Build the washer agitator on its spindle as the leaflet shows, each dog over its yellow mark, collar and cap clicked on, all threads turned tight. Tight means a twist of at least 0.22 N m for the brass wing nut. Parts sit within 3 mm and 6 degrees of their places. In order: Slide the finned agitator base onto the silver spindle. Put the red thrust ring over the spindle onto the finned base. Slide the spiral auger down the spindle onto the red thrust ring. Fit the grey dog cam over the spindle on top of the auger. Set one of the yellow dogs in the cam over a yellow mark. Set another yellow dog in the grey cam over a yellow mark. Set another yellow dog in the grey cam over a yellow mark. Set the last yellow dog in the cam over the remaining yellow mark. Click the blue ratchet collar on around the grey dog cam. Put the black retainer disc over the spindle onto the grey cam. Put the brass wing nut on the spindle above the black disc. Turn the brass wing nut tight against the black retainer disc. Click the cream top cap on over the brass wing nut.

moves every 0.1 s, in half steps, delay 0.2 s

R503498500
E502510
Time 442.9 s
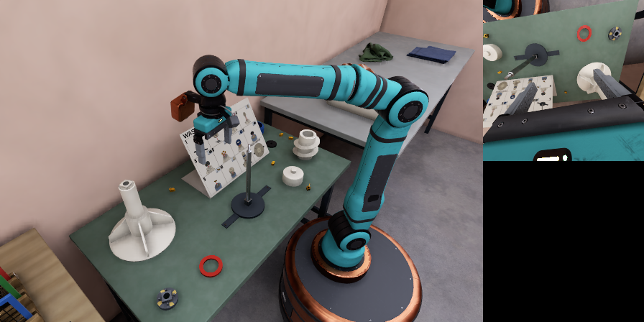C539 R477633425500600500442500418110

E505536
E510569
E514597
E516607
E514596
E510566
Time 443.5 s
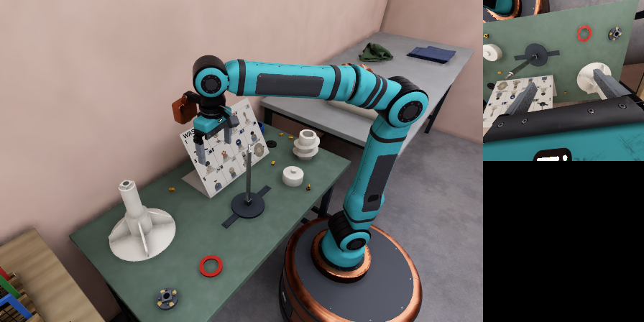C539 R477633425500600500442500418110

hold
hold
hold
hold
hold
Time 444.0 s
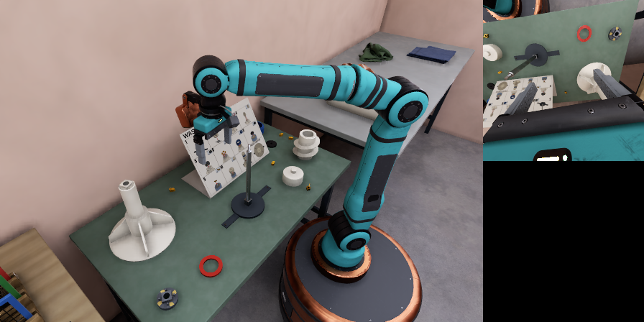C539 R477633425500600500442500418110

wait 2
B497507500
B492520500
B486535500
B483543500
B484542500
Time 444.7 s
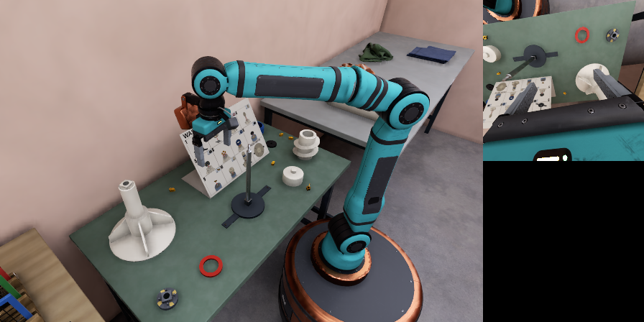C539 R476633420500600500442500418110

B488532501
B493516501
hold
hold
hold
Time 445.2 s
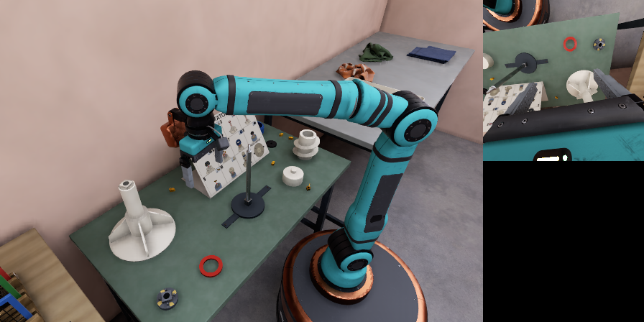C539 R472633402500600500443500418110

hold
hold
hold
hold
R486486505502500503500
R466478511506500508500
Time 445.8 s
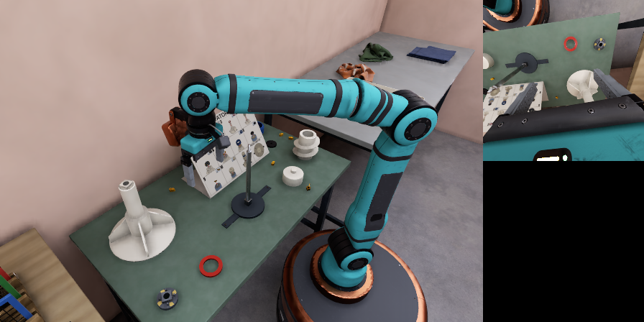C539 R472633403500600500443500418110

R432476521509500513500
R406486529510500515500
R381506539511500516500
R368526546511500516500
R361540549510500518500
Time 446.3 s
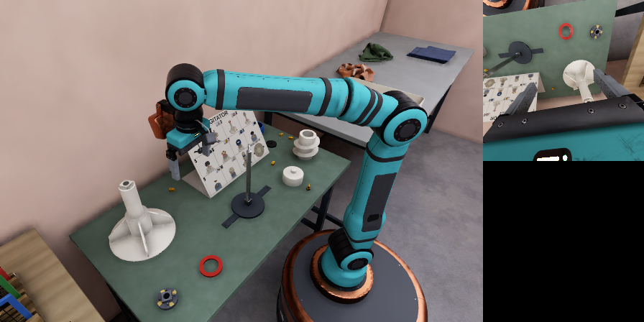C539 R459630407493600505443500418110

R357546551509500516500
R357550551510500515500
R360554552509500513500
R370566547507500510500
R379574543505500507500
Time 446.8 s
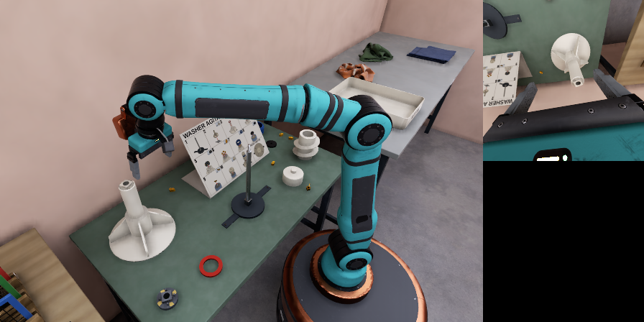C539 R429640417483598512443500418110

R395576539
R414572531
R444562522
R470550513500500503500
R492530506
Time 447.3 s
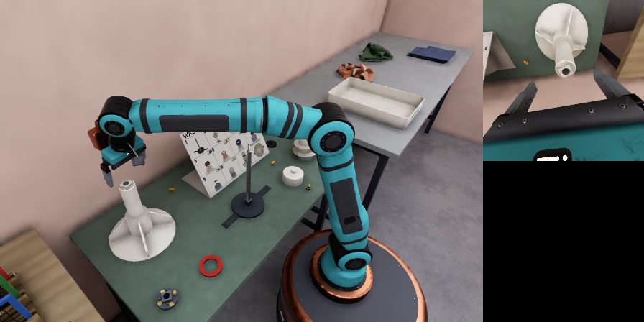C539 R404656425480597515443501418110

hold
hold
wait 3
R503494500
R506494501
hold
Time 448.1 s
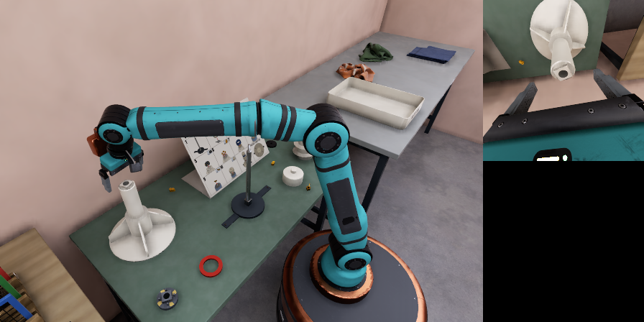C539 R402661426479597515443500418110

hold
R503496500
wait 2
R500512500
R500528500
R500548500
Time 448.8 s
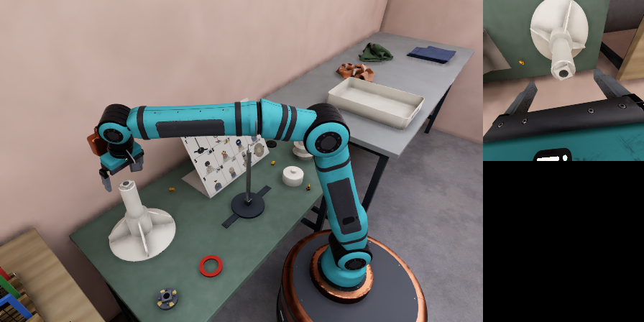C539 R402661427479597515443500418110

R501554502
R503552500
R503540500
R503524500
hold
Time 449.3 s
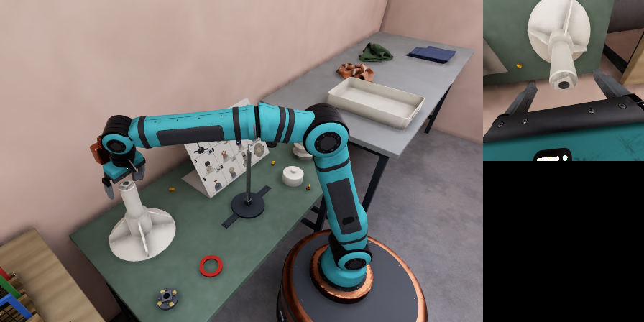C539 R402670427479597515443500418110

hold
hold
R503496500500500500460
R503496500501500502460
R503496500501500502460
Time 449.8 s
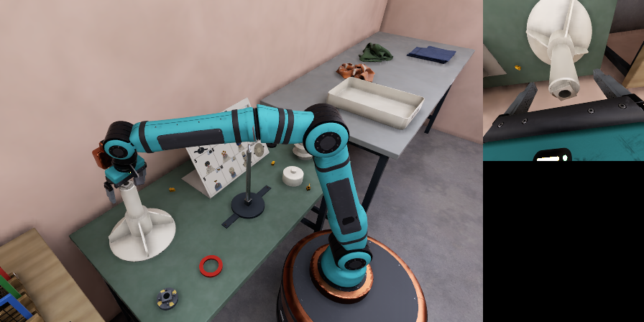C539 R402674427479597515443500418110

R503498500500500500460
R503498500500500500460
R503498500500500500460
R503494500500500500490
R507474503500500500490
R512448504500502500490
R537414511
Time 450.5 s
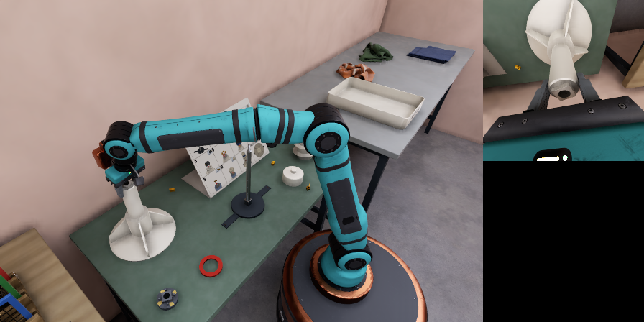C539 R402674427479597515443500418051

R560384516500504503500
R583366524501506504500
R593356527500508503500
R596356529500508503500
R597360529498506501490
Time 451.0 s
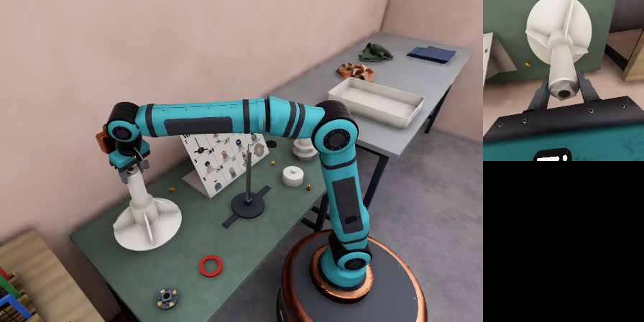C539 R410657429480597515441501419051

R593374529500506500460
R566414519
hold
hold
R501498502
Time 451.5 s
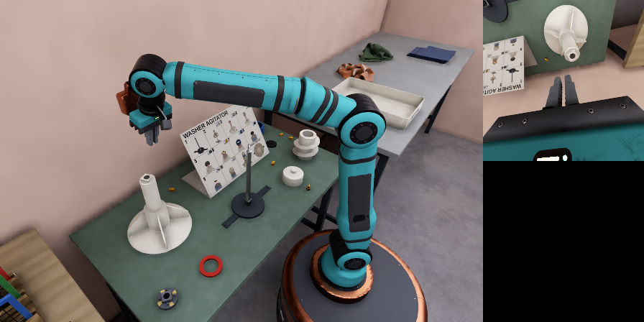C539 R430629435479597516437500422000

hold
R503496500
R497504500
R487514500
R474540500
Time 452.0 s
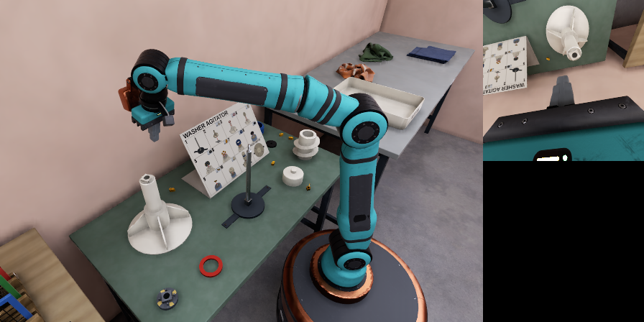C539 R430628435480597516437500423000

R462566500
R455594498
R455610495500500500540
R462610492500500500540
R471598493500500500540
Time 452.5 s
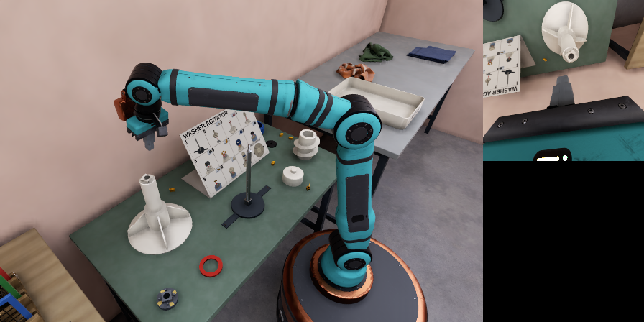C539 R424639435480597516437500423000

R482574494500500503540
R492552496500500503540
R497530497498500501540
R502512499500500500529
hold
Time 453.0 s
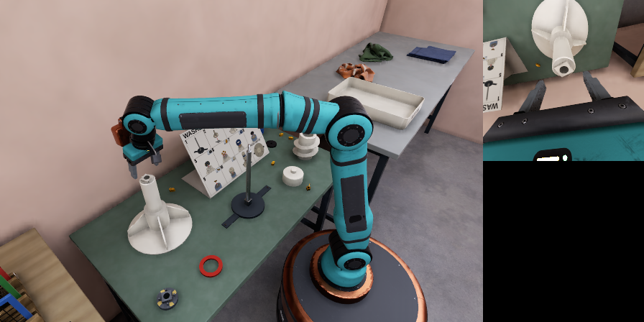C539 R417659434480597516437500423081

hold
R503512500
R502528499
R502546499
R503554500
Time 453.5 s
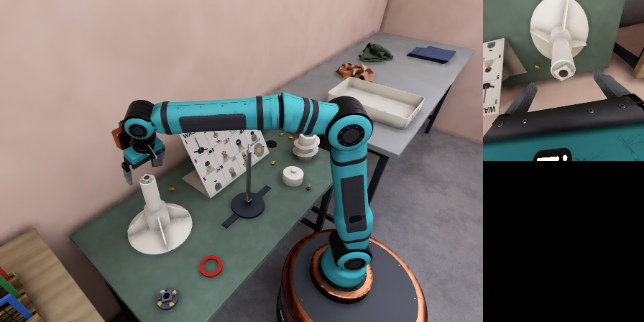C539 R417661433480597517437500423110

R503552500
R503542500
R503524500
hold
hold
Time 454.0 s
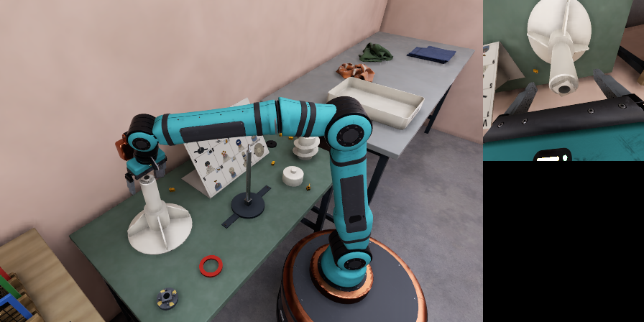C539 R417672433480597517437500423110

hold
R503496500500500500460
R503498500500500500460
R503498500500500500460
R503498500500500500460
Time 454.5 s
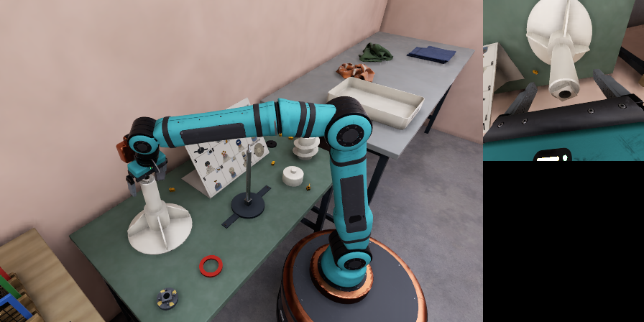C539 R417674433480597517437500423100

R503496500500500500460
R503496500500500500490
R503492500500500500490
R504474502500500500490
R508450504
R525418508
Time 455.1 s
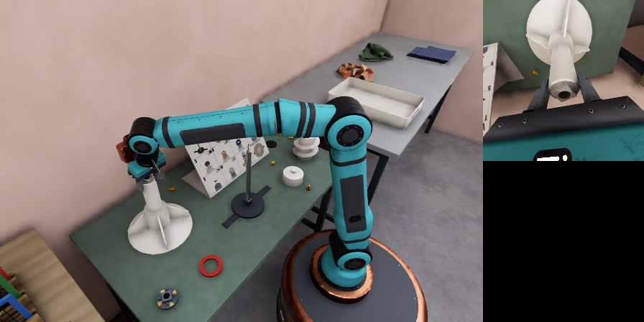C539 R417674433480597517437500423052

R544390513500502503500
R564368518
R575358521500504503500
R577356524500504503500
R577354524500506503500
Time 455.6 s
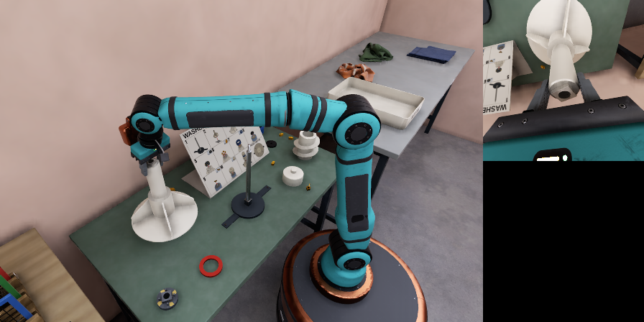C539 R424655436481597517436501423052

R579354525500506503500
R579354524
R578354525500504503500
R578354524501504504500
R582358526500508506500
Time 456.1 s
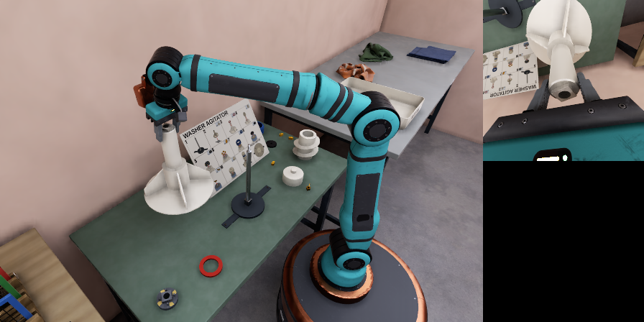C539 R441625441482597517433501426052

R591362528498510504500
R604372529500516503500
R614386532500522503500
R626402535500526503500
R637416537500530503500
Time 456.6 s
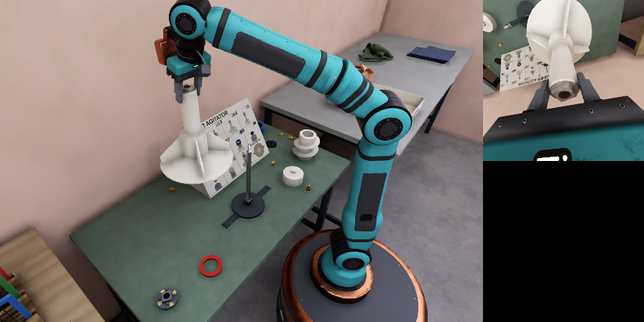C539 R458600446483597518429501430052

R644448543500526503500
R643478545500522503500
R628508544500514503500
R610520537500510500500
R577526528
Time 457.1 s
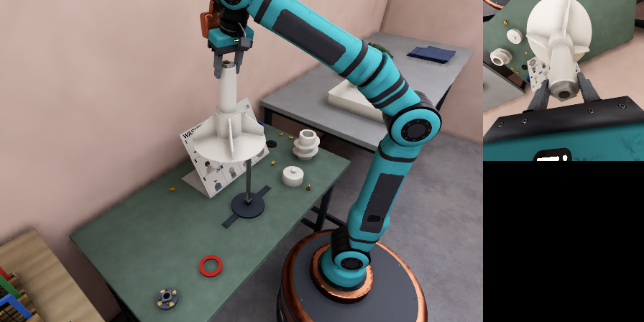C539 R489586456486597522416500446052

R549522519
R527512509
hold
hold
hold
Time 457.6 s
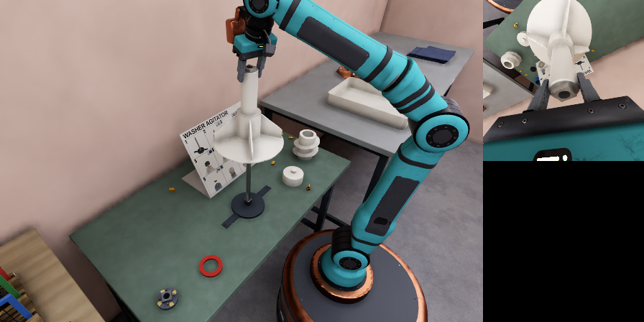C539 R502592461487597522414500448052

hold
R503510495502502501500
R504528493
R504546493
R505554496
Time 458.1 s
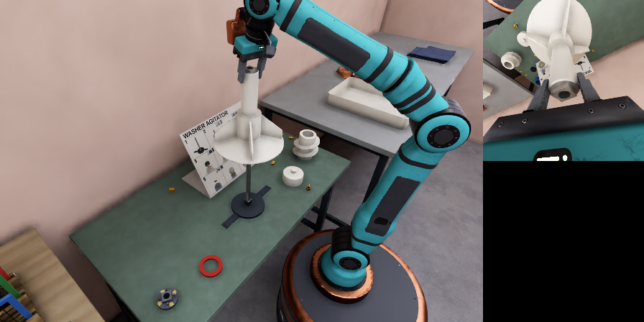C539 R502593461486597522414500449052

R503562499
R503570499
R504586498
R504602498
R504614498
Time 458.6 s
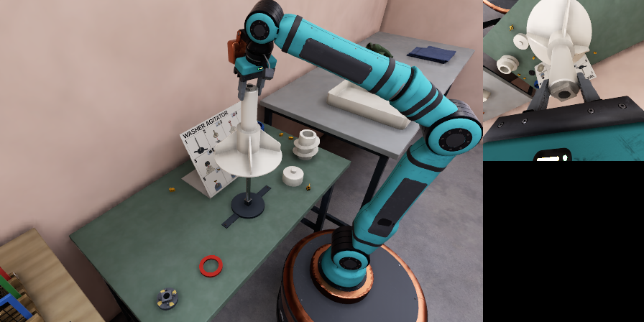C539 R502608460486596523414499449052

R501624498
R504624498
R504622498
R504622498
R502616497
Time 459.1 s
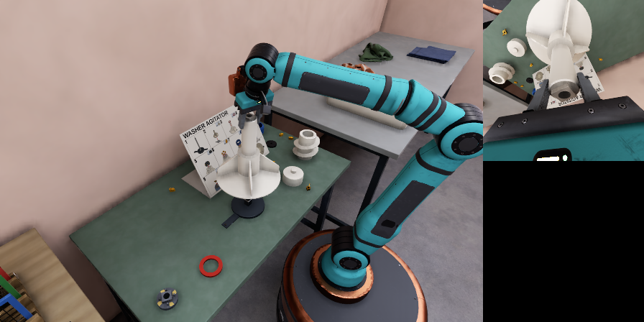C539 R502634460487596523414500449052

R502602497
R502584497
R504568498
R504556498
R504544498
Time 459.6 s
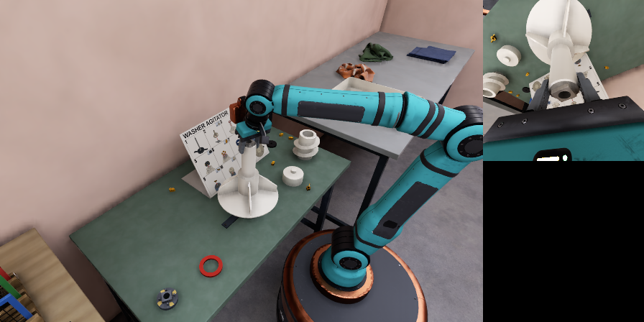C539 R502659460486596523414500449052

R501534498
R501528498
R502524497
R502514497
hold
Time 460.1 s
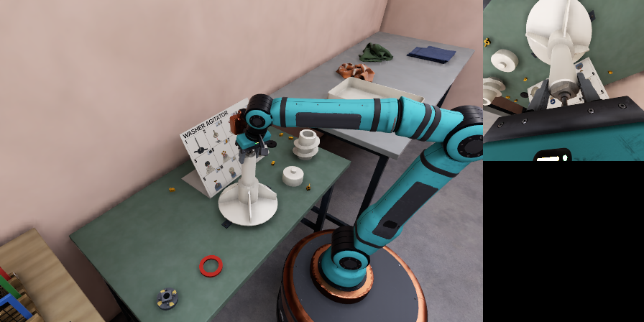C539 R502669460487596523414500449052

hold
hold
R501498498500500500523
hold
hold
hold
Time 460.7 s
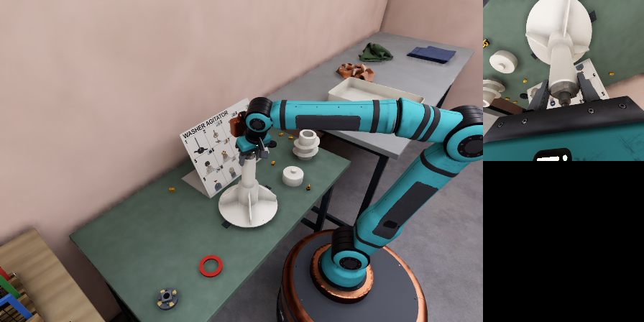C539 R503671460487596523414500449052

R503486499
R502462497
R506434478497500498500
R512414449495500497500
R512420409483500490500
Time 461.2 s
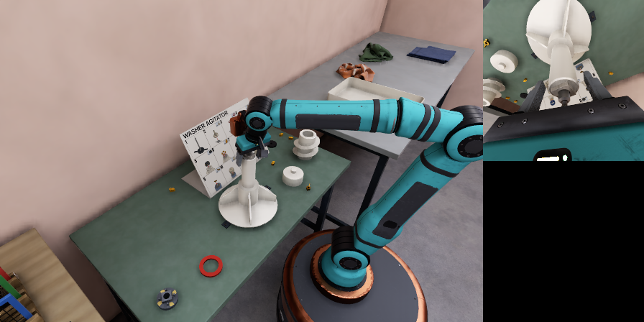C539 R502669460487596523414500449075

R506448376464500479500
R487498365459500476520
R465556375469500482500
R447598390484500491500
R439620399
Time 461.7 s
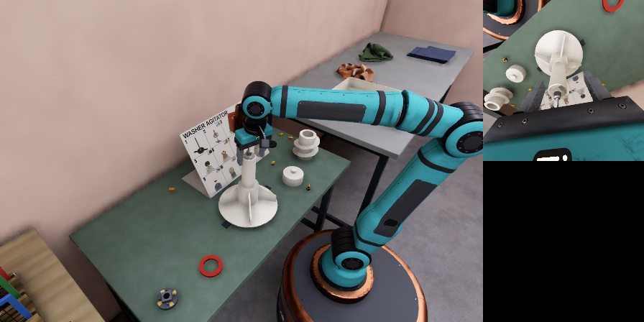C539 R503656441496600507414500449079

R435626401
R435626401
R435628401
R436628404
R436628404
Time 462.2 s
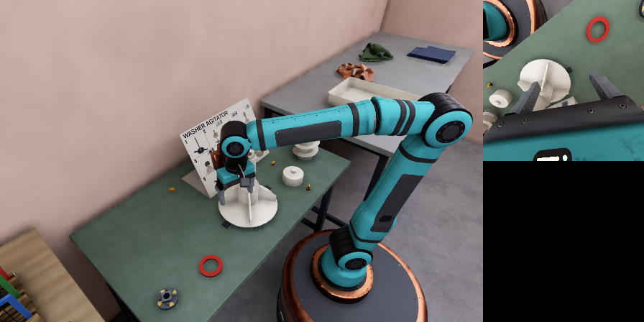C539 R490680419500600501414501449095

R436626404
R440620409
R444610418
R458594438
R475576460
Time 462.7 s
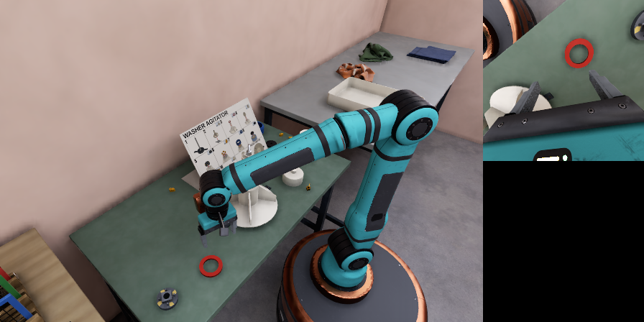C539 R476707398500600501414501449095

R491552481
hold
R499508497
hold
hold
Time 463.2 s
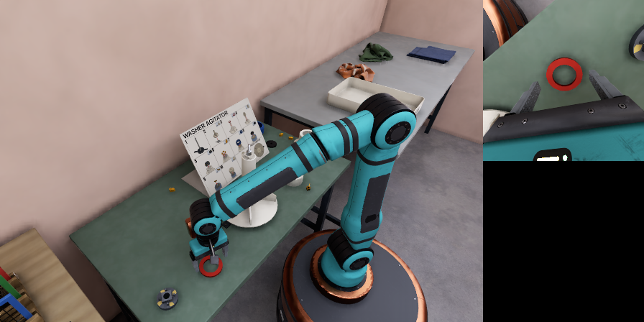C539 R470722389500600500414500449095

R502498501
hold
R503500502
R503516502
R504532500
R503540499
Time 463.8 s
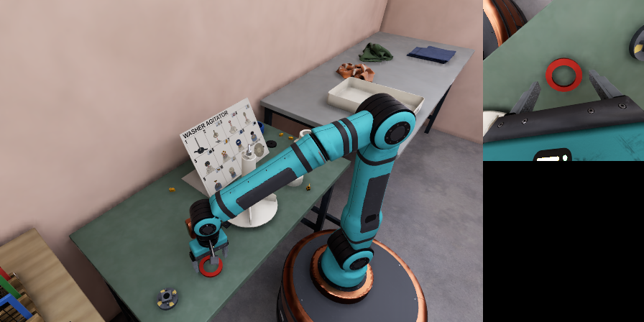C539 R470723389500600500414500449095

R503536499
R502520501
R502508501499500502497
hold
R503498499500500500500
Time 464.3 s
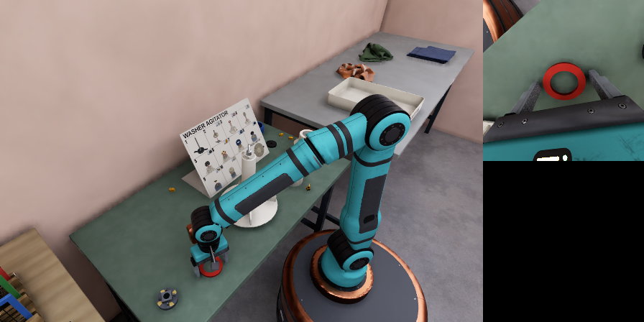C539 R470730389500600500414500449095

R503498499500500500497
hold
R502498501500500500497
hold
R502496501500500500497
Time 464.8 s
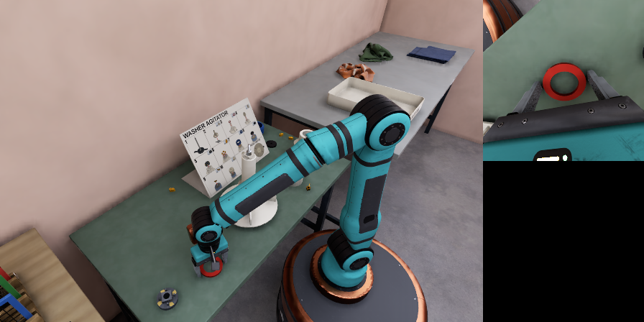C539 R470731389500600500414500449089

hold
R502496501500500500497
hold
R502498501500500500497
hold
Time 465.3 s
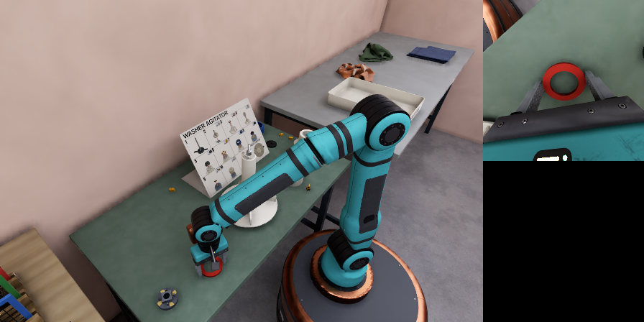C539 R470730389500600500414500449080

hold
R503494499
R503476502
R506450506
R513420522500502500500
R520396537500504500500
R527376553500506500500
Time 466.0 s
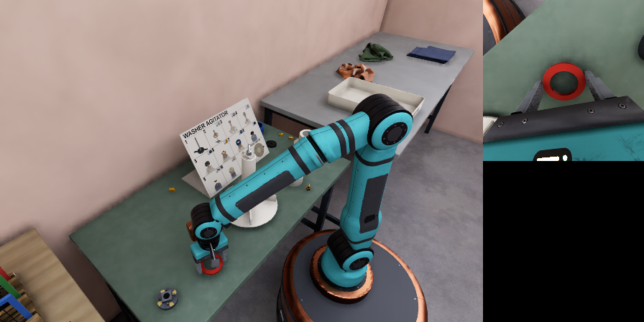C539 R471726390500600500414500449080

R531362562
R534354565500506500500
R536354568500506500500
R538358573500506500500
R539362580502506501500
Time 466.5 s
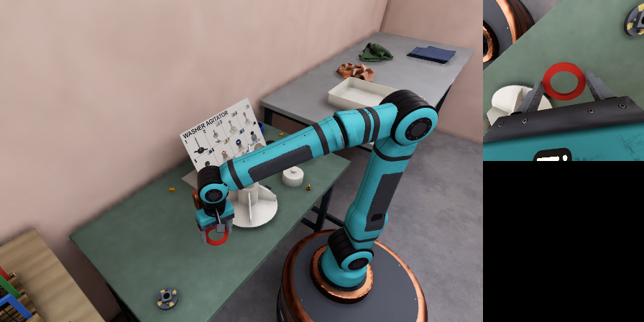C539 R476698402500600500412500453080

R542366587502506501500
R545370592501506498500
R548376597501506498500
R550382602501506498500
R552388609502506501500
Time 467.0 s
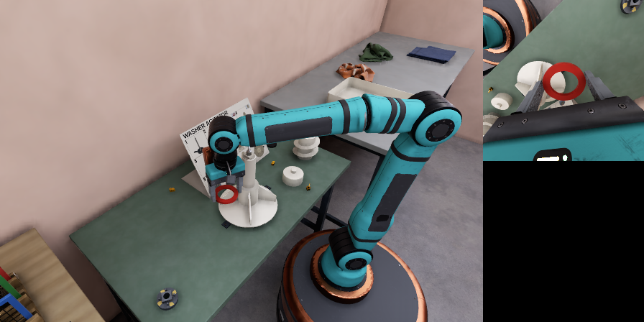C539 R485669420500600500410499457080

R554392613502506501500
R554398614502506501500
R555410614501506498500
R552454603
R543504588
